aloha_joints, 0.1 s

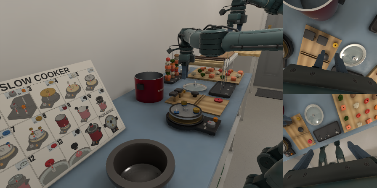R joints 111 27 -87 99 -69 99 -106, 415 -73 286, 0 0 -100, 0 -100 0, 110. L joints 86 27 -87 73 86 -92 65, 556 150 114, -1 2 -100, 32 -95 -2, 32. Torso joints 411. Base. Camera 73 949 399, 66 -64 -38, -71 -70 -4
[1.509, 0.463, -1.515, 1.272, 1.505, -1.598, 1.133, 0.29, 1.940, 0.470, -1.523, 1.725, -1.208, 1.728, -1.850, 1.00, 0.411, 0.000, 0.000, 0.000]

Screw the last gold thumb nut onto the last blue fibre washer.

[1.455, 0.392, -1.538, 1.169, 1.466, -1.531, 1.239, 0.29, 1.935, 0.472, -1.526, 1.729, -1.214, 1.722, -1.849, 1.00, 0.415, 0.000, 0.000, 0.000]
